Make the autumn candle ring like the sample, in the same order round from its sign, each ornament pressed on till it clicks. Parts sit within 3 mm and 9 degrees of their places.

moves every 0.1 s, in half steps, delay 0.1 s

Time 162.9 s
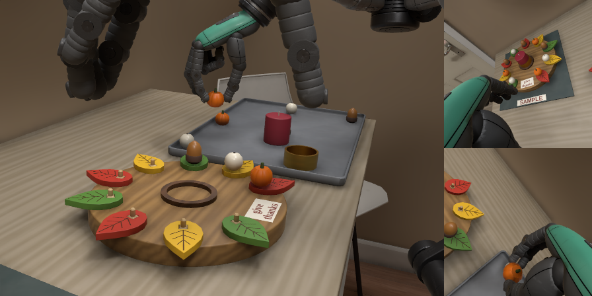C519 R503543441501600499400501497022t515526624i523563625m506564625r490543556l478542551e594507499 L502514316500600500600500492096t515512623i521394624m504394625r487393622l472396602e576496251

R445504408
R445510408
R446516412
R453528422
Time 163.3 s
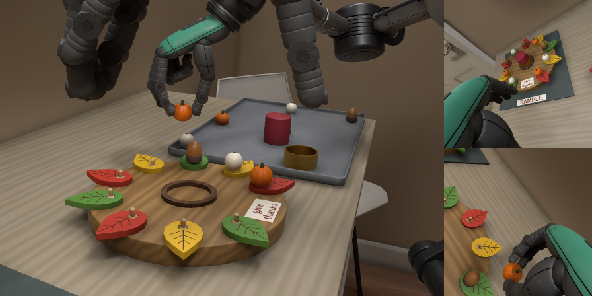C519 R491545421501600500400501497022t515526624i523563625m506564625r490543556l478542551e572520485 L502514315500600500600500492096t515512623i521394624m504394625r487393622l472396602e576496251

R463538435
R477540460
R491534482
R498520496500500500500
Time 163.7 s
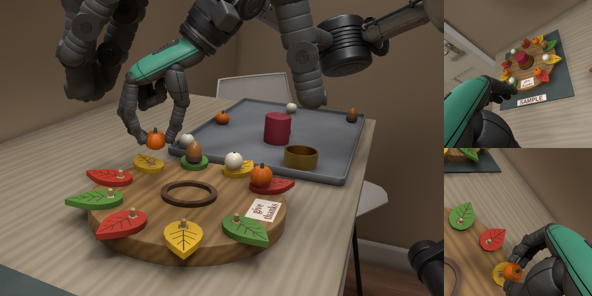C519 R484552410501600500400501497022t515526624i523563625m506564625r490543556l478542551e563525474 L502514315500600500600500492096t515512623i521394624m504394625r487393622l472396602e576496251

R500506500
hold
hold
R500502500
R497504499497500499500
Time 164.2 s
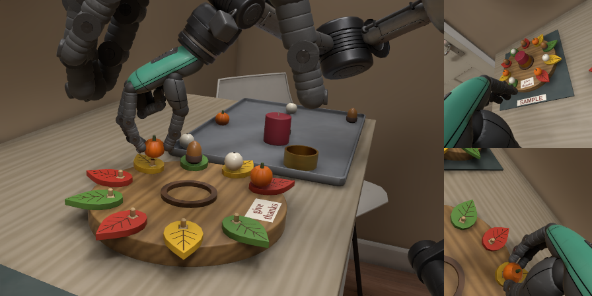C519 R484554409501600500400501497022t515526624i523563625m506564625r490543556l478542551e563526473 L502514315500600500600500492096t515512623i521394624m504394625r487393622l472396602e576496251

R496506500
R498506501
R500506500
R500506500
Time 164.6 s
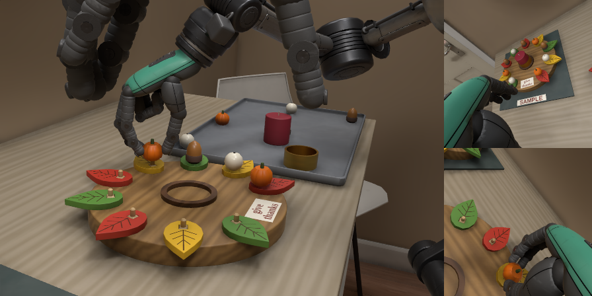C519 R483555409502600499400502497022t515526624i523563625m506564625r490543556l478542551e563527473 L502514315500600500600500492096t515512623i521394624m504394625r487393622l472396602e576496251

R500504500
hold
hold
Rt500517495i499491497m500492497
R500504500t502527490i498486495m500488494r500500501
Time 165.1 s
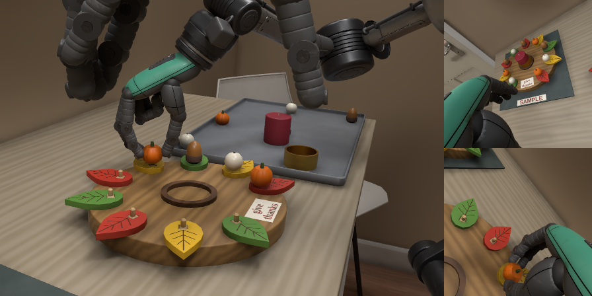C519 R483556409502600499400502497022t515526624i523563625m506564625r490543556l478542551e563527473 L502514315500600500600500492096t515512623i521394624m504394625r487393622l472396602e576496251

R500510500t503531488i498484494m499486493
R503512501t503532488i497483494m499484493
R503510501r500500499
R503514501i497483494e504498505
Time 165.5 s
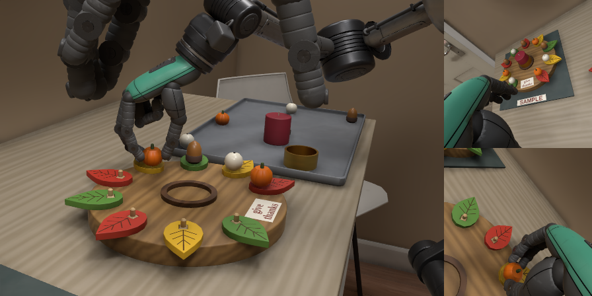C519 R483557409502600499400501497020t515527624i524562625m505563625r490543557l478542551e564527473 L502514315500600500600500492096t515512623i521394624m504394625r487393622l472396602e576496251

R504520500
R504524500
R507528501
R498500501499500498500
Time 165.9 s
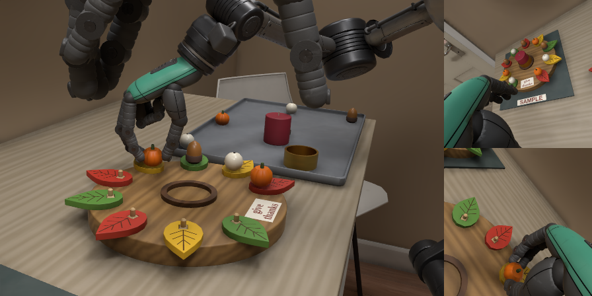C519 R484558409500600498400500497021t515527624i523562625m505563625r490543556l478542551e564527473 L503514315500600500600500492096t515512623i521394624m504394625r487393622l472396602e577496251

hold
hold
hold
hold
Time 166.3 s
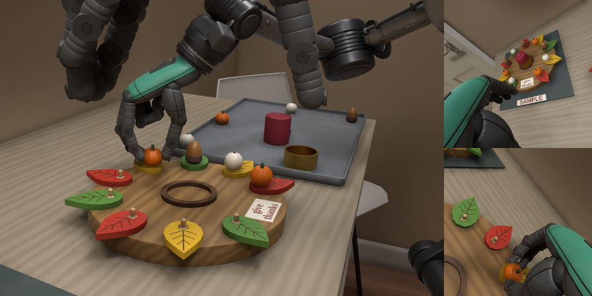C519 R483557409501600498400501497020t515527624i523562625m505563625r490543556l478542551e564527473 L502514315500600500600500492096t515512623i521394624m504394625r487393622l472396602e577496251

Rt504533487
R500500500501500497500t503529489i499486495m500487494
R500496500t503526491i499487496m500488495
R500494500t502524492i498488496m500489495
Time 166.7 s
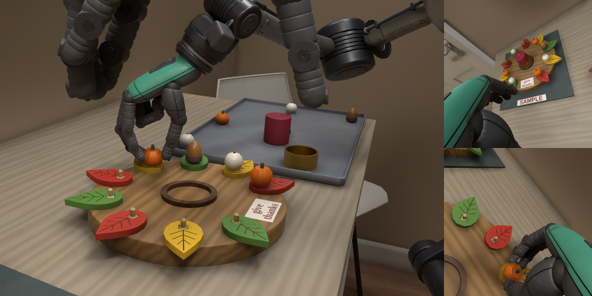C519 R483557409502600498400502497020t515527624i524562625m505563625r490543556l478542551e564527473 L502514315500600500600500492096t515512623i521394624m504394625r487393622l472396602e577496251

Rt502522493i498489496m500490496
Rt501521493
Rt501520494i499490497
R500496500m500491496
Rt501511497i499495498m500495498
R503498501t500501500i499500500m500499500
R503490501t500499500i500501500m500501500
R502476504t500499500i500501500m500501500
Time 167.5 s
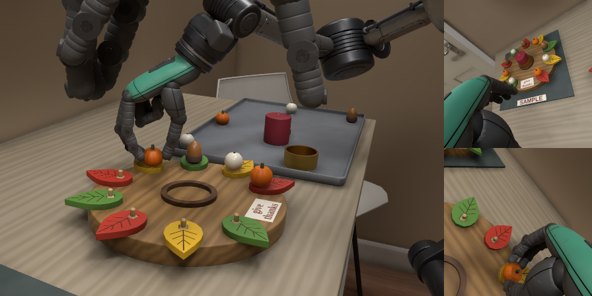C519 R483557409502600498400502497023t515526624i524563626m505564626r490543556l478542551e564527473 L502514315500600500600500492096t515512623i521394624m504394625r487393622l472396602e577496251

R509460516500498500500
R520448537500494500500t500497500i500505500m500504500r500499502l500499501
R532448562500490500500i500507500m500506500r500497503l501498505
R545462583500486500500t500498500r500498506l500499503
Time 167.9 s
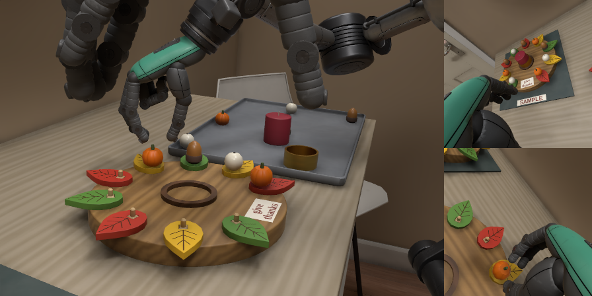C519 R485549413502600499400502495026t515524624i524565626m506565626r490543556l478542551e565524477 L502514315501600500600500492096t515512623i521394624m504394625r487393622l472396602e577496251

R555478592500486500500m501503500r500499504l501498503
R560488594500484500500t500501500l501498503
R560494594499484498500r500500502
R562500593499484498500r500500502e608414562
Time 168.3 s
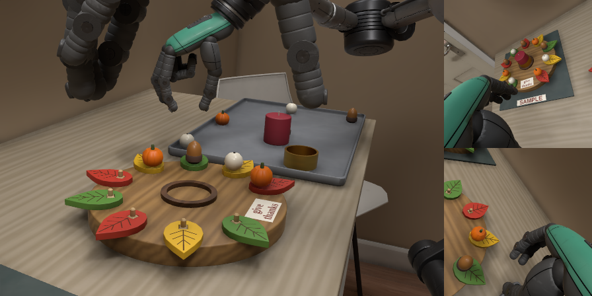C519 R496544432501600499401501485033t515523624i524570626m506570626r490540562l479539556e581516492 L502514316501600500600500492096t515512623i521394624m504394625r487393622l472396602e577496251

R565502590500484500500r500500502l500500502e612388551
R571504588500484500500r500500502
R572506585499484498500r500500502
R572506585501484497500r500500502l500501501
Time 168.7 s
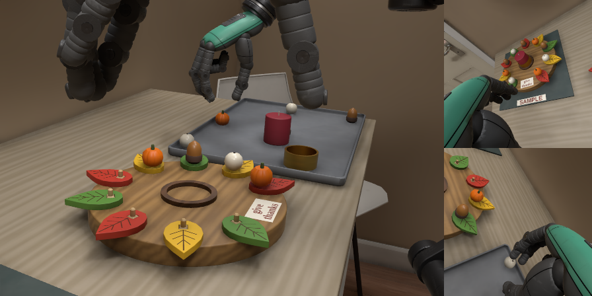C519 R510544451501600499404501473032t515524624i524570626m507571626r490540564l479538559e605493503 L502514316501600500600499492096t515512623i521394624m504394625r487393622l472396602e577496251

R575508584500484500500e580382474
R577508583500486500500e576418469
R577508583500486500500e575454471
R580512579500484500500e574484474
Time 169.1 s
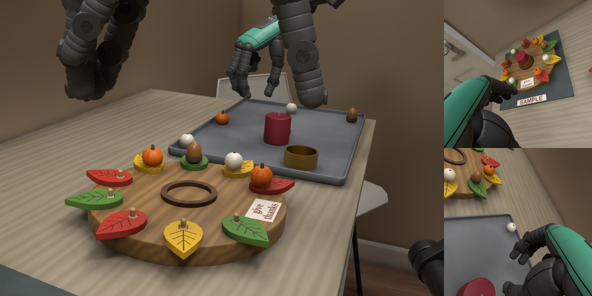C519 R526546468501600499408501462032t515524624i524570626m507571626r490540566l478539560e623467499 L502514315500600500600500492096t515512623i521394624m504394625r487393622l472396602e577496251

R584512573500484500500
R587514570499484498500
R586514568499482498500
R588516566499482498500
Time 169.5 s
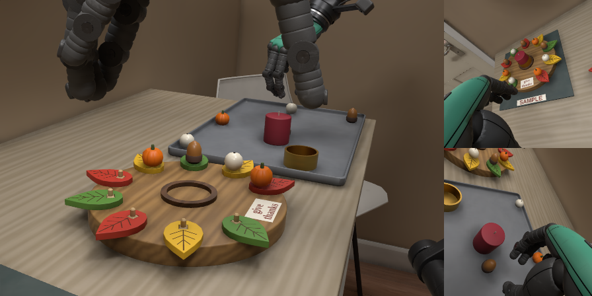C519 R544548484500600498412499452032t515524624i524570626m507571626r490540566l478539560e639465493 L502514315501600500600499492096t515512623i521394624m504394625r487393622l472396602e577496251

R591518564501482497500
R592518562502484499500
R593518557502484499500
R592520555499484498500
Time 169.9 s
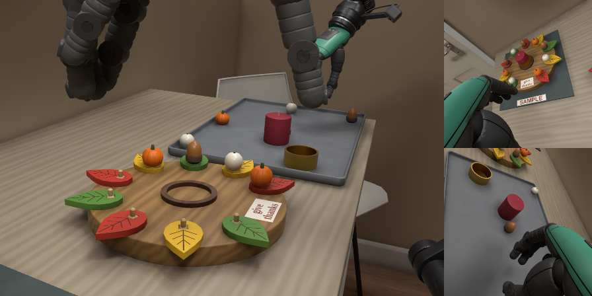C519 R563552498499600498419498442032t515524624i524570626m507571626r490540566l478539560e651469487 L502514315501600500600500492096t515512623i521394624m504394625r487393622l472396602e577496251

R580520547499486498500
R558516535501490497500
R534510519501494497500
R514504507
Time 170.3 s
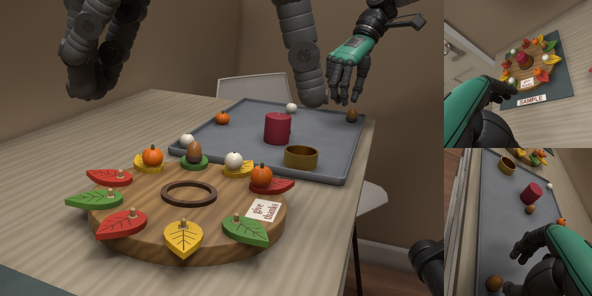C519 R579556508499600498425498434032t515524624i524570626m507571626r490540566l478539560e656472484 L502514316500600500600500492096t515512623i521394624m504394625r487393622l472396602e577496251

hold
R500500500
hold
R502506499
R507516497
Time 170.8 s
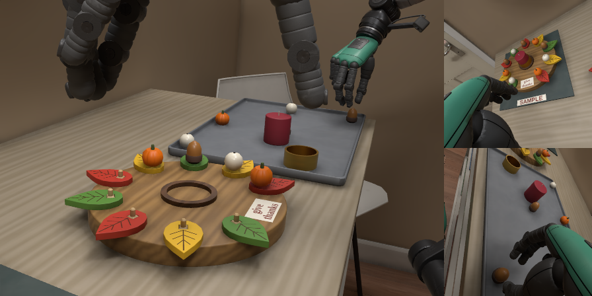C519 R581556509500600498425499434032t515524624i524570626m507571626r490540566l478539560e656472484 L502514315500600500600500492096t515512623i521394624m504394625r487393622l472396602e577496251

R510526498
R506530500
R502526499t500505500i499494500m500494500
R500514500
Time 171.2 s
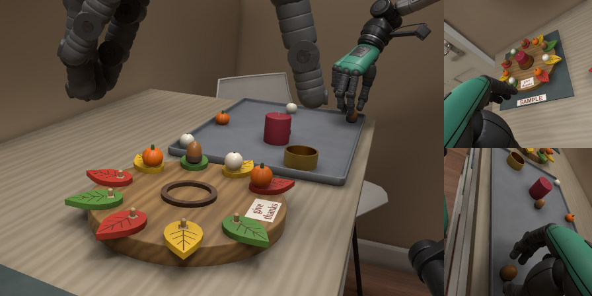C519 R583561508500600498425498434032t515524624i524570626m507571626r490540566l478539560e656473484 L502514315500600500600500492096t515512623i521394624m504394625r487393622l472396602e577496251

R500504500t500505500i500494500m500494500
R500502500t500504500i500494500m500494500
Rt500504500i500494500m500494500
R500502500t499504500i500494500m500494500
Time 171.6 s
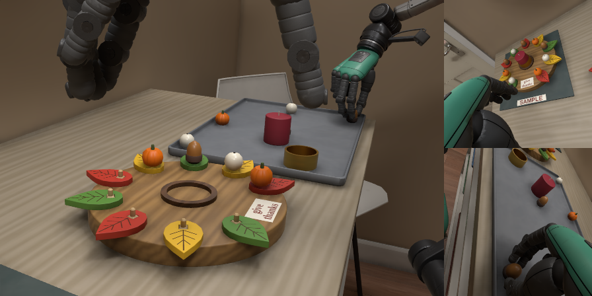C519 R583563508500600498425499434019t516529624i524563626m507563626r490540566l478539560e655474485 L502514315500600500600500492096t515512623i521394624m504394625r487393622l472396602e577496251

Rt500503499i500498499m500498499
Rt500508498i499497499m500498498r500500499l501500499
Rt501512496i499496498m499496497r500500497l501500497
Rt501513496i499495498
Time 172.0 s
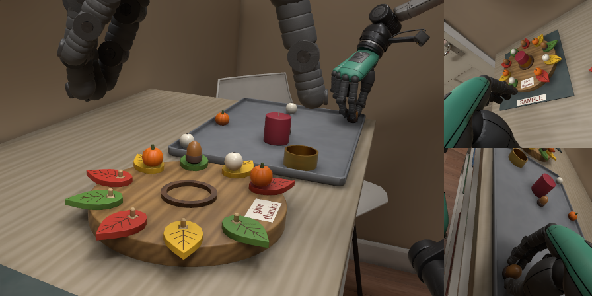C519 R583564508500600498425499434016t515530625i524560626m507561626r490540566l479539559e655474485 L502514315500600500600500492096t515512623i521394624m504394625r487393622l472396602e577496251

Ri499494498m500493498r500500497l501500497
R497494499r500500497
R494480496i499493498r500500497l500500498
R482466488500502500500e498482496
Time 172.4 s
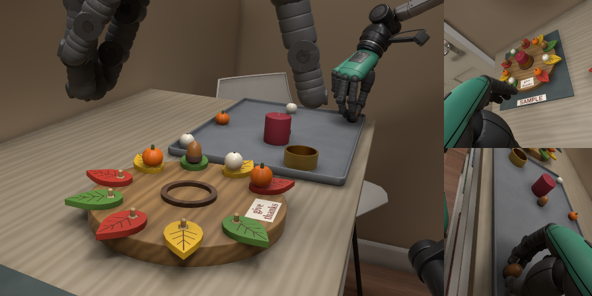C519 R582563508500600498425499434014t515531624i524560626m507561626r490540562l479539556e655474485 L502514315500600500600500492096t515512623i521394624m504394625r487393622l472396602e577496251

R459456474500506500500m499493497r500500497l500500498
R436454461500508500500
R422460452500510500500t502512497r500501497l500501498
R415468446501512502500
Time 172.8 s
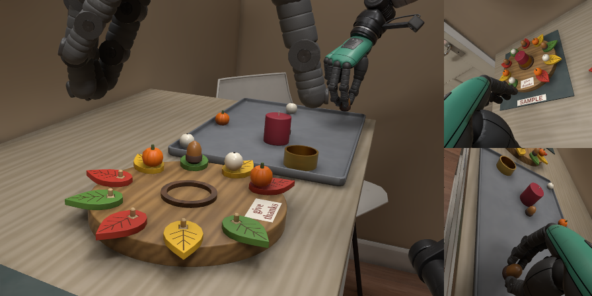C519 R574555503500600498423499436014t515531624i524560625m506561626r490540559l479539553e654470485 L502514315500600500600500492096t515512623i521394624m504394625r487393622l472396602e577496251

R413474441501514502500
R414478438500514500500r499501499l500501499
R415480435498514501500
R414482434499514503500e445482525
